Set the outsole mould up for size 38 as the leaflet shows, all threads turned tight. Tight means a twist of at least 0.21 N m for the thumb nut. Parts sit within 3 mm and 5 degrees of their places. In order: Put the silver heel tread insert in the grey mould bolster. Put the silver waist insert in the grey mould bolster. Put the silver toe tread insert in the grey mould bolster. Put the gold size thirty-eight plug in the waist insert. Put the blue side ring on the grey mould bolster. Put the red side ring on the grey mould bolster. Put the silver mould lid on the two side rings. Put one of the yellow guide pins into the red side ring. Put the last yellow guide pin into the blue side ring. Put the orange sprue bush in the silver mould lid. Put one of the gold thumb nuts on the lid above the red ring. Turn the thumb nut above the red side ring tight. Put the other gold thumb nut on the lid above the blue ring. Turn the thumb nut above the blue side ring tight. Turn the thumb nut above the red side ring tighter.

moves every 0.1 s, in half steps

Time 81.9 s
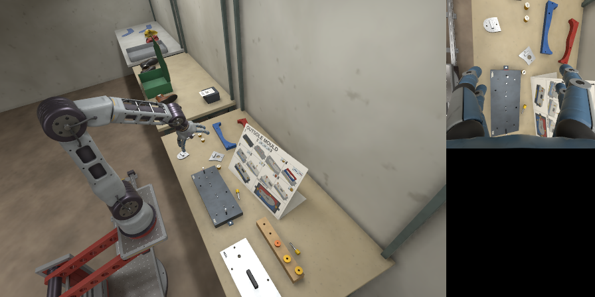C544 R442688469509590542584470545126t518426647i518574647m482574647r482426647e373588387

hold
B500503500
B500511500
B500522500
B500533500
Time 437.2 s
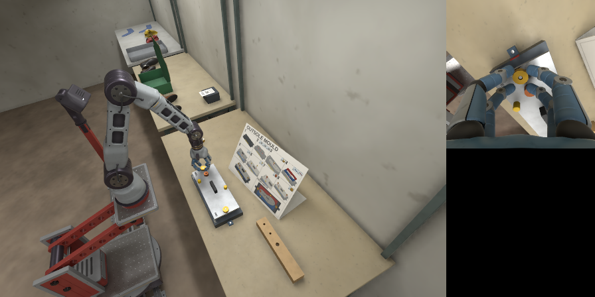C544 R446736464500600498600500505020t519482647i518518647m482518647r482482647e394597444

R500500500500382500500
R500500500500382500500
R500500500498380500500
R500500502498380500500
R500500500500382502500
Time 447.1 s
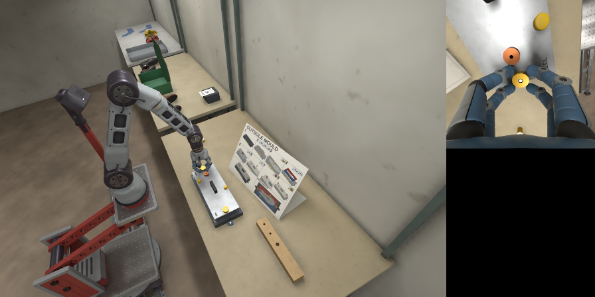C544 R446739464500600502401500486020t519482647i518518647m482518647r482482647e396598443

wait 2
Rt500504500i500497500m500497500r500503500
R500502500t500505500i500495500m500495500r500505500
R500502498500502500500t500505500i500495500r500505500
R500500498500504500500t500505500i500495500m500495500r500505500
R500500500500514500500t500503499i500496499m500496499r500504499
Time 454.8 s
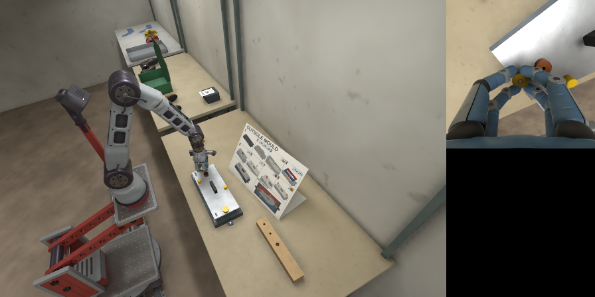C544 R446739464498600501494500400005t518486647i518508645m482513647r482492645e398598444

R500498500500434500500t500497500i500505500
R500498500500456500500r500497499
Rr500499499
Ri500499500r500500499
Rr500501500
Rr500502500
hold
R500502500
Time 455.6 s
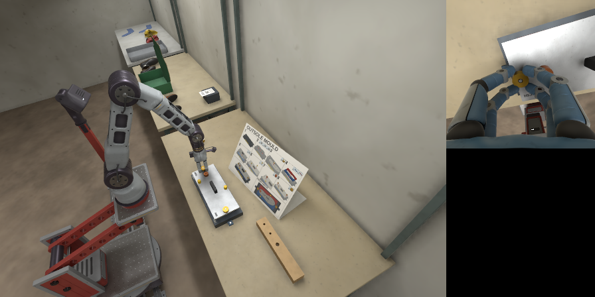C544 R446739464498600500520501402011t518484647i518511645m482516647r482490645e397598444

hold
R500502500
hold
Ri500499500
Rr500501500
Rt500497499i500505500m500503499r500496501
Rt500498500i500507501r500493502
R500498500500498500500i500507501m500502499r500491502
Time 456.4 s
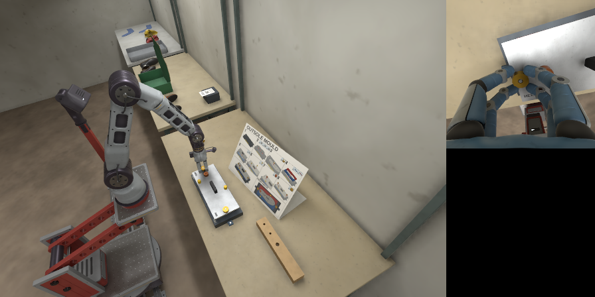C544 R446739464498600500519501402016t518482647i518514645m482518647r482487645e398598444

R500492500i500504501r500495501
R500486500500490498500t500500499
R500484500500476498500
R500486500500452500500
R500494500498426502500
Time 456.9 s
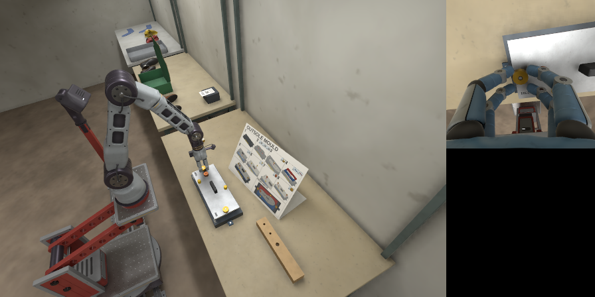C544 R446736464499600500537500407020t518482646i518518646m482518646r482482646e395597443

R500498500498408500500
R500500500500402500500
R500500500500400500500
R500502500500400500500
R500504500500410500500
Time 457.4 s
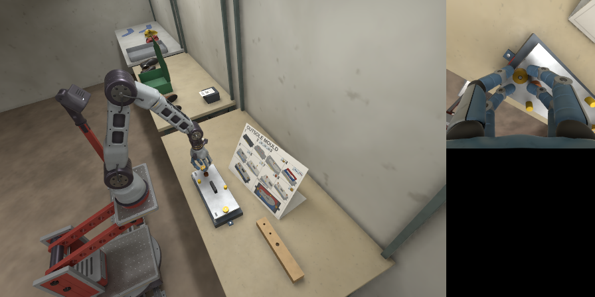C544 R446736464500600499595500468020t518482646i518518646m482518646r482482646e395597444

R500508500500426500500
R500512500498446500500
R500516500500464500500
R500514502500480500500
hold
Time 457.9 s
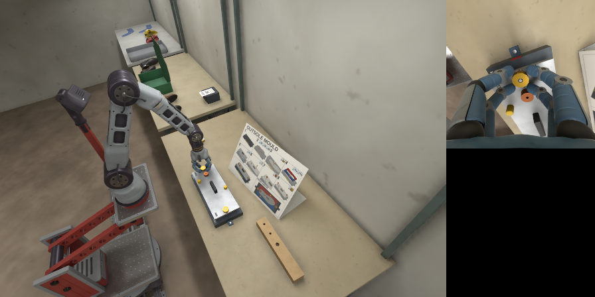C544 R446739463500600498599500512020t518482646i518518646m482518646r482482646e397598445

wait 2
Rt500501500i500499500m500499500r500501500
R500500502t500504500i500496500m500496500r500504500
R500500502500502500500
R500500502500504500500t500504500i500495500m500496500r500505500
R500500500500514500500t500504500i500495500m500496500r500505500
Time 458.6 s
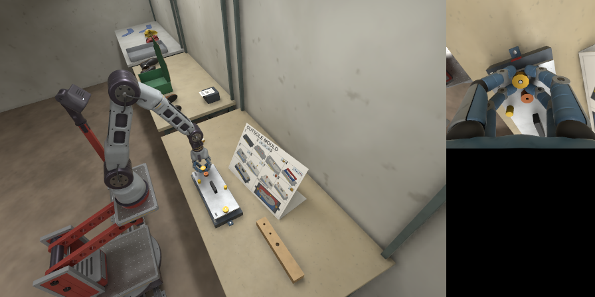C544 R446739464500600498599500511012t518486646i518514646m482515646r482486647e397598445

R500500500500528500500t500504500i500495500m500496500r500505500
R500500500500548500500t500504500i500495500m500496500r500505500
R500500500500564500500t500504500i500495500m500496500r500506499
R500500500500572500500t500504500i500495500m500501500r500501499
R500500500502570500500t500505498i500492497m500491497r500509496
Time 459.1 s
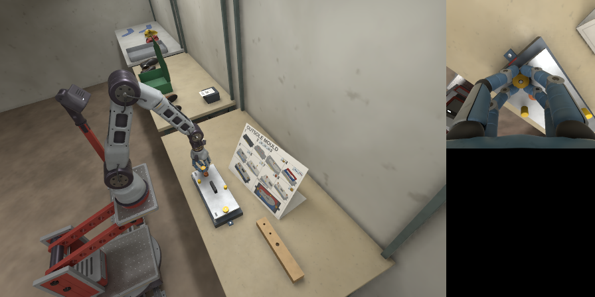C544 R446739464500600498595500468000t518491647i518507647m482512647r482489647e397598445

R498500500502546500500t500517491i500476486m500473486r500527485
Rt500526482i500463471m500459471r500541471
Rt500528480i500460466m500458467r500542466
Rt500528481i500459467m500462470r500541468
R500498502500504502500t499525483r500539469
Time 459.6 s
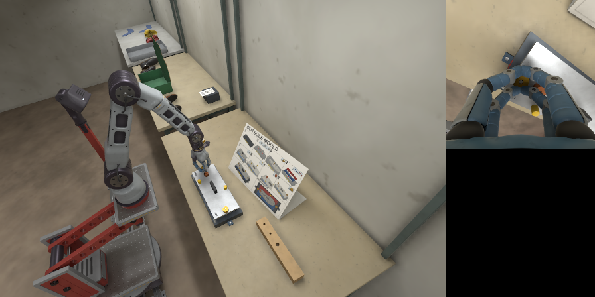C544 R446739464499600499586500449000t519498643i518505645m482503643r482496644e397598445

R502498502500534502500t499524484m500464472
R502498502500560500500
R502496502500548500500r500537470
Rm500463470
Rt498525483
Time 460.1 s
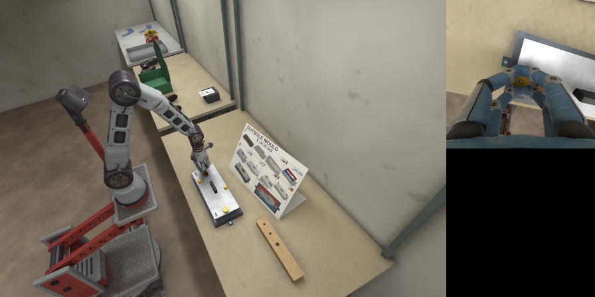C544 R446739464498600499567501426000t521498643i518503645m482506644r482500644e398598445

R502498502500502500500m500461470
hold
Rt498525483i500461468r500534471
Rt498517489i500470478m500470480r500525481
Rt499501499i500492494m500491495r500504496
R500498502500500500500t499490503i500509500m500507501r500488502
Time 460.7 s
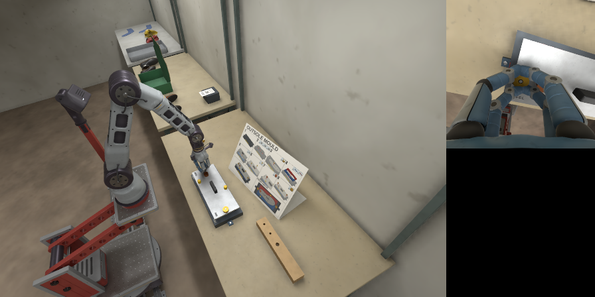C544 R446739464499600499566501425000t521496643i518502644m482506644r482498644e398598444

R500498502500492500500t499488504i500513502m500510503r500485503
R500498502498460500500t498488504i500515503m500510503r500484504
R500498502498428500500t498495501i500514503m500508502r500484503
R500500502500410500500t499499500r500489502
R502500500500404500500i500501500r500499500
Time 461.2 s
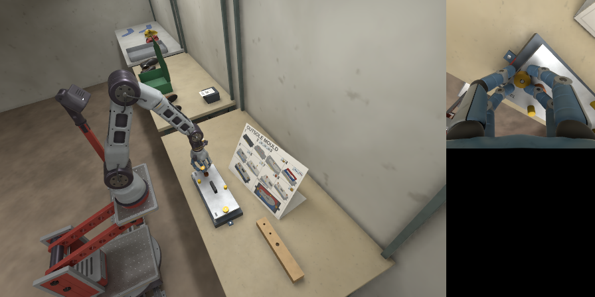C544 R446739464499600498595500468019t518484647i518519647m482513646r482480647e397598445

R504500500500402500500t500501500i500497500r500504500
R502500500500410500500m500506502
R500500500500444500500i500497500m500500501r500504500
R500500500500478500500m500497500
hold
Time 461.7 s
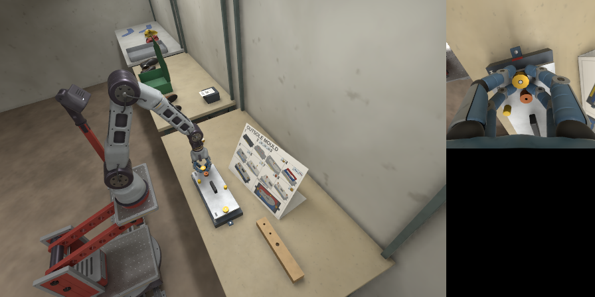C544 R446739464500600498598500519014t518485647i518515647m482516647r482485647e397598445

Rm500498499
Rt500499500i500501500m500500499r500499500
Rt500497500i500503500m500503500r500497500
Rm500503500
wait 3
R500484500
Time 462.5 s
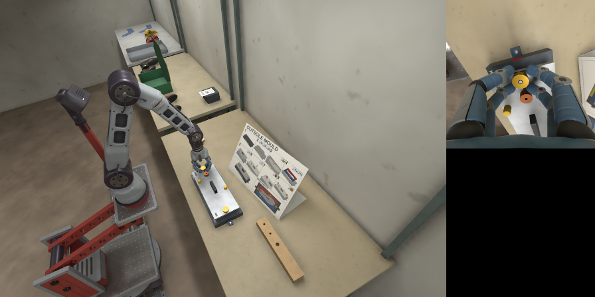C544 R446739464500600498598500519019t518482647i518518647m482518647r482483647e397598445

R500466498
R505448488
R512442473500498500500
R526458442500496500500
R542482409500496502500
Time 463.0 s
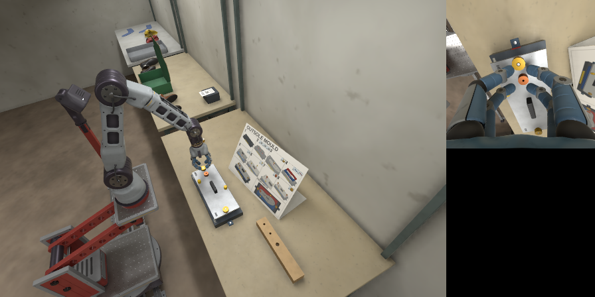C544 R449728458501600499598500520019t518482647i518518647m482518647r482482647e389594439

R554498385500494502500
R556500375500494500500
R558500372500494498500
R561500370500494498500
R559502370500492500500
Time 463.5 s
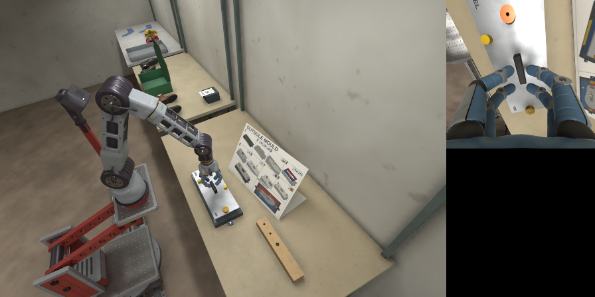C544 R464727426500600500597500525019t518482647i518518647m482518647r482482647e397597427

R558502372500492500500
R554502381500494498500
R549504395500496498500
R533520428498496498500
R519534461
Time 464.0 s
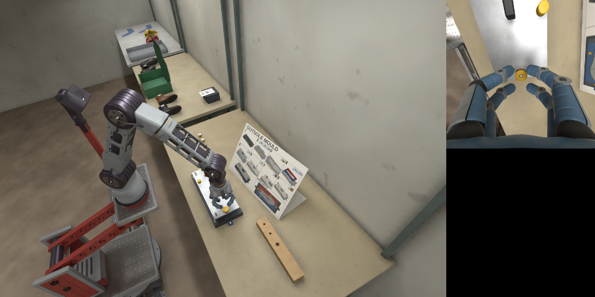C544 R476729398501600502595499530020t518482647i518518647m482518647r482482647e407603414

R507528486
hold
hold
hold
hold
